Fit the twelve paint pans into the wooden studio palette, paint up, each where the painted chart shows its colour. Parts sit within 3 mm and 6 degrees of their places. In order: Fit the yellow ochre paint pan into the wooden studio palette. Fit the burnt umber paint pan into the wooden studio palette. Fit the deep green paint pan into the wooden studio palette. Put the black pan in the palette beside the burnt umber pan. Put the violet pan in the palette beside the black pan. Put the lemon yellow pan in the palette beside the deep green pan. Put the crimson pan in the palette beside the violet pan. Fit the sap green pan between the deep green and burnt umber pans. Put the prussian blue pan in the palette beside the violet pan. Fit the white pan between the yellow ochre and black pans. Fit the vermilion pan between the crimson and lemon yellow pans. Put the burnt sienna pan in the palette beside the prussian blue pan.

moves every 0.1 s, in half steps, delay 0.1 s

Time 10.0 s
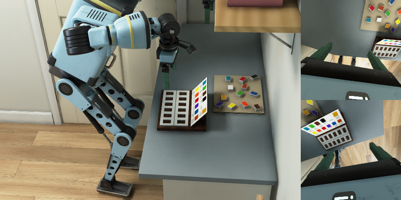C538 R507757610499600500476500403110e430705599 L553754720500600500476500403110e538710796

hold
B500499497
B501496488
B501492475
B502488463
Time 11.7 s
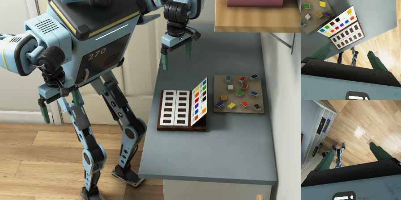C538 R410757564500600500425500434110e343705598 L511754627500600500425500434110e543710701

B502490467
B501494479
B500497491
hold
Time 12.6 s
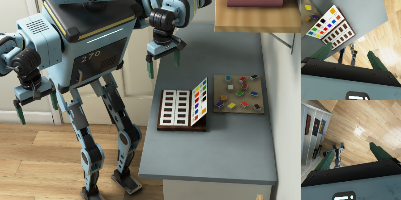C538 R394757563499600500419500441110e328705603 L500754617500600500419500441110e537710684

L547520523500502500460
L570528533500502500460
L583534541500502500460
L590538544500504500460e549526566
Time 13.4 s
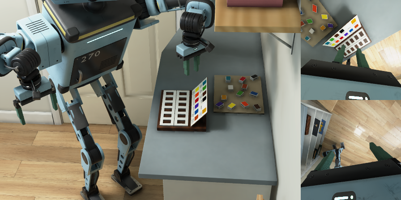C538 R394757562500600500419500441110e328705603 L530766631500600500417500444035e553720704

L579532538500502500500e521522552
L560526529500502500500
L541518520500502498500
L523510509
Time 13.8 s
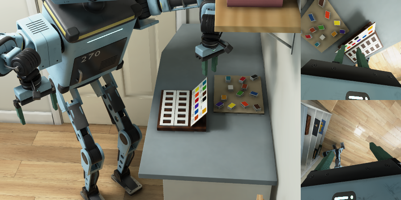C538 R394757563499600500419500441110e328705603 L547773639499600499417499445035e558725716

hold
hold
hold
L507512509500512500500
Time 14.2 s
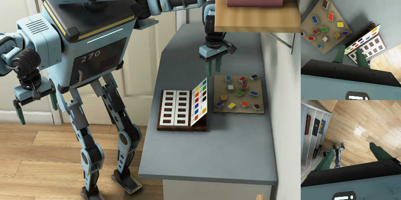C538 R394757562499600500419500441110e328705603 L550774641500600500416500445035e559726718

L517530521500526500500
L526546528500532500500
L529556533502532502500
L531564535502532502500
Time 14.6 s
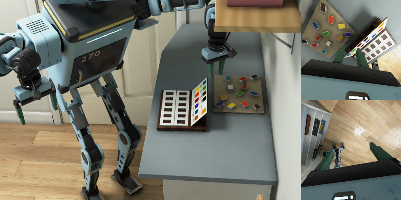C538 R394757563499600500419500441110e328705603 L554782645500600500408500462035e560730722

L529568533500534500500
L526570530498534500500e505524533
L524572528500532500500
L521568523500532500500
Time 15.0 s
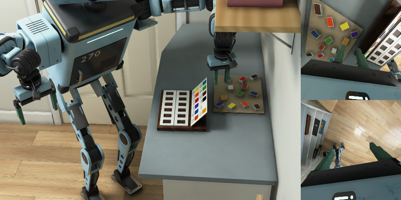C538 R394757563499600500419500441110e328705603 L560797652500600500401500487035e562736729

L517564519500532500500
L512550514500530500500
L507536507500526500500
L504518503500516500500
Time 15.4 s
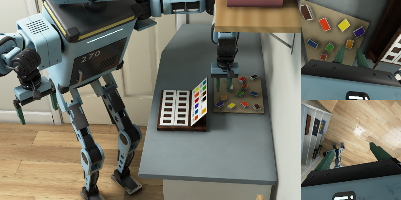C538 R394757563499600500419500441110e328705603 L563809656499600500401499510035e562742732

hold
hold
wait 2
L502520498500498498500
L507538497500496498500
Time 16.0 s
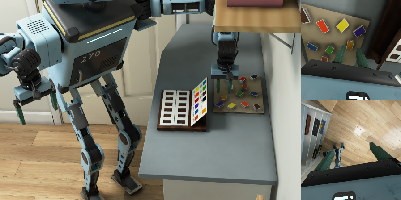C538 R394757562499600500419500441110e328705603 L564811656499600500401499515035e562743732

L504536499
L502522498e500502498
L500512500e500496500
hold
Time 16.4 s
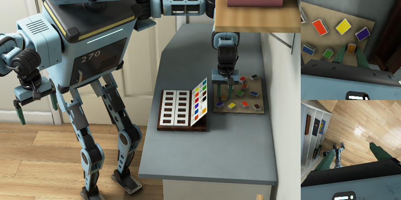C538 R394757562499600500419500441110e328706603 L565818656500600500401500513035e562745731

hold
L500500500500500500482
hold
hold
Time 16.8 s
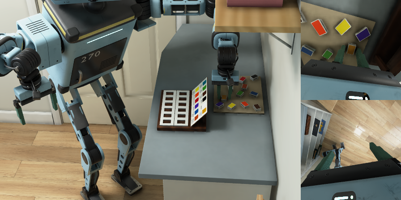C538 R394757562499600500419500441110e328705603 L565818656500600500401500513028e562745731

hold
hold
L500500500500500500494
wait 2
L500480500
L500462498500498500500
L495458491500488500500
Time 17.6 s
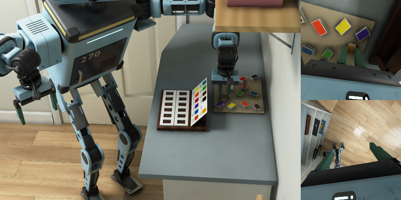C538 R394757562499600500419500441110e328705603 L565817656500600500401500513021e562744731

L490462486500476500500
L485456476500468500500
L482450471500464500500
L479448466500464500500
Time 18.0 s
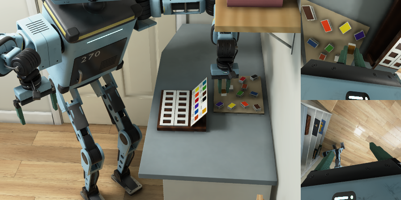C538 R394757563499600500419500441110e328705603 L563807653500600500400500497021e562741729

L473448464500464500500e495476465
L469450465500464500500e493470463
L465452464500464500500
L459460465500464500500
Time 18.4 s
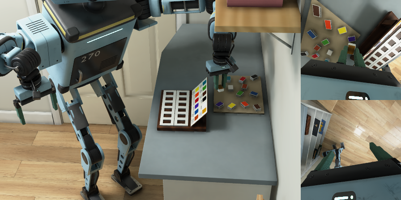C538 R394756562499600500419500441110e328705603 L557796645500600500405500470021e561736722

L452466467500464500500
L446478468500464500500
L442492469500464500500
L442508469500464500500
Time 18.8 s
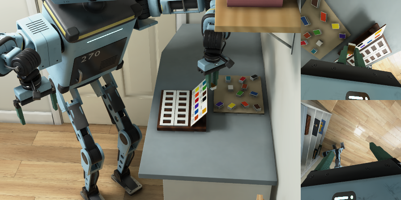C538 R394757563499600500419500441110e328705603 L547788638500600500417500445021e559732714

L442518467498462500500e486494455
L446528468498462500500
L450532468500464500500
L454538467500464502500
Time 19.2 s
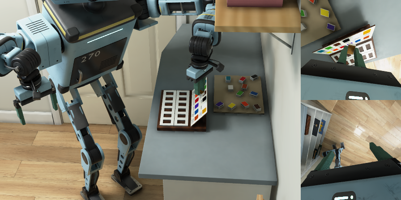C538 R394757562499600500419500441110e328705603 L534792630501600500435500424021e556731705

L455540465498464500500
L459542465500464500500
L461542464500464500500
L465544466500464500500
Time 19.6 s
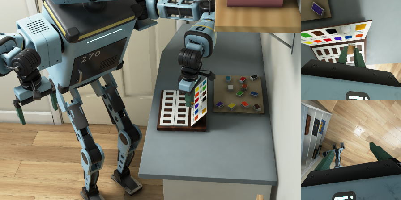C538 R394757563499600500419500441110e328705603 L524800623500600500459500409021e552735694

L470540471498464500500e479512464
L479532479498468500500
L486522484498472500500
L493512493500484500500
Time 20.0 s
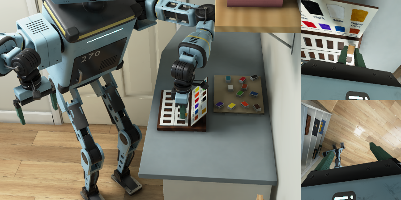C538 R394757562499600500419500441110e328705603 L518809616500600500484500401021e548739686

L498502498500494500500
hold
hold
L497504506
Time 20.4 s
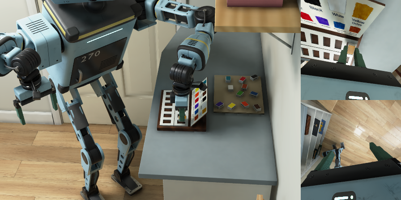C538 R394757563499600500419500441110e328705603 L517811615500600500492500400021e547740685

L493508509
L495510507
L497512504
L500518502502500500500
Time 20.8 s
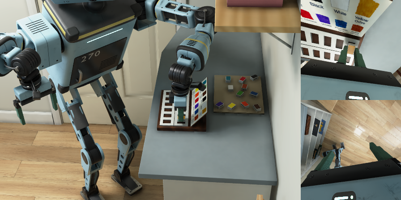C538 R394757563499600500419500441110e328705603 L516812617500600500492500400021e547740686

L500520500502500500510
L500514500500500500508
hold
hold
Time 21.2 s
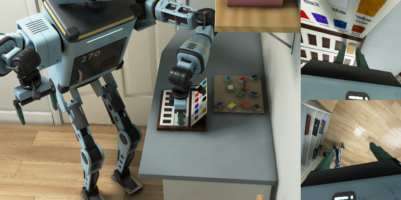C538 R394757562499600500419500441110e328705603 L515815617500600500492500400029e547743685

hold
hold
L500486500
L504472501500500500515
L516460504500496498500
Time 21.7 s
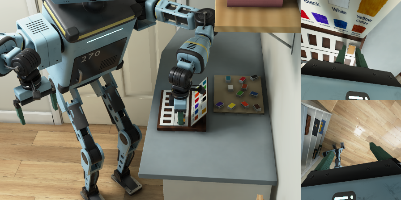C538 R394757562499600500419500441110e328705603 L515814617500600500492500400029e547742685

L533454511501494494500
L552440516501492494500e516458531
L565432522501490494500
L579430524501488492500
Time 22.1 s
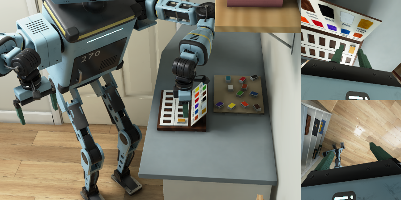C538 R394757562499600500419500441110e328705603 L522804619503600501496501400044e550736690

L587442525501488492500
L597468525501490492500
L604494524501490492500
L604520522501490492500e514510528
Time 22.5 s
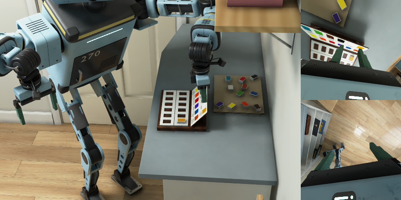C538 R394757563499600500419500441110e328705603 L542792625509600501505501400044e554730699

L604534522501488492500e511512522
L604540522501488492500e509520518
L604542522499490492500e508520513
L602542523499490492500
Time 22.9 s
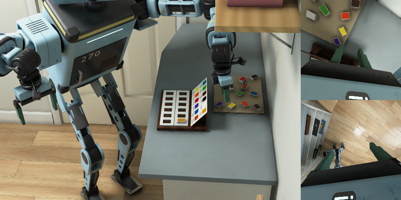C538 R394757562499600500419500441110e328705603 L564798629514599503513502401044e556734704

L602538523501490492500
L593540524501490492500
L584536519499490492500
L564532516499490492500
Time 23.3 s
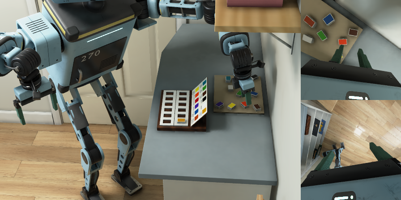C538 R394757562499600500419500441110e328705603 L586807635519598505521501402044e557739706

L541524510501492494500
L519512505501496496500
L506504501
hold
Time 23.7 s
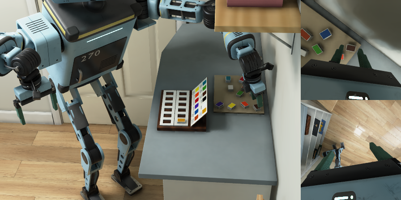C538 R394757562499600500419500441110e328705603 L597812637522597507527500404044e557743704

hold
L498514498500498500500
L498528498500496500500
L498530498
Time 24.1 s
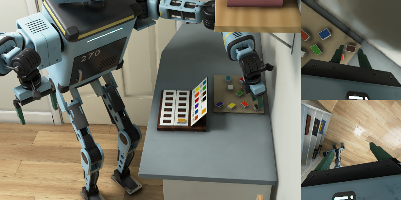C538 R394757563499600500419500441110e328705603 L596814637523597507527500404044e557743704

L498522500e499502496
L500510500
hold
L500498500
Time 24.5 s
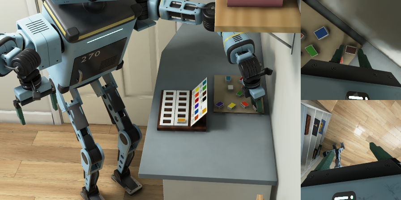C538 R394757563499600500419500441110e328705603 L596818637523597507528500404044e556745703

L500500500500500500482
hold
hold
hold
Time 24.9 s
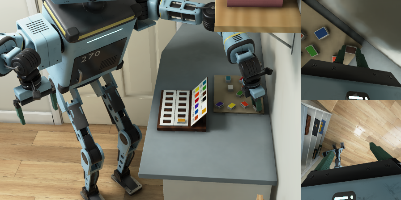C538 R394757562499600500419500441110e328705603 L597818637523597507528500404031e556745703

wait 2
L498480500500500500504
L496462499500502500500
L488462500500514500500
L475472502500526500500
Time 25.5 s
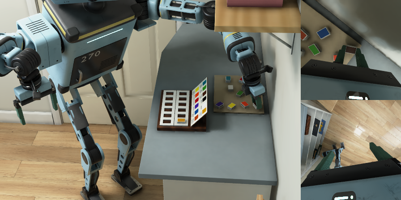C538 R394757562499600500419500441110e328705603 L596814637523597506528500404031e557743704

L463472505500532500500
L453468505500536500500
L445468506500538500500
L442468508500538500500
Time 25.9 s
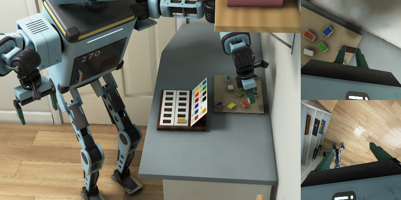C538 R394757562499600500419500441110e328705603 L589807638524597501505500400031e559739711

L443470506500536502500e504474527
L441472505502536502500e503478523
L439472505502536500500e503486523
L440476507500536500500e504492525
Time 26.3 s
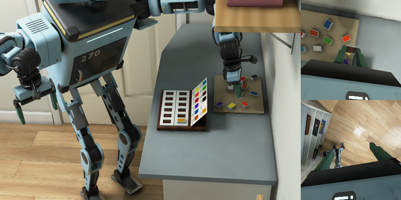C538 R394757562499600500419500441110e328705603 L576800639524597494476500403031e560734718

L439470505500538502500e501486522
L438474507502538502500e501488520
L438474507500536500500e500490514
L438476507500536500500e500490514
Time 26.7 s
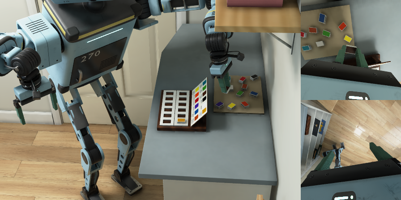C538 R394756563499600500419500441110e328705603 L562794640521597488449500414031e561731723

L438478507500536500500e499486510
L436480507500536502500
L434488506502536502500
L434498508502538500500
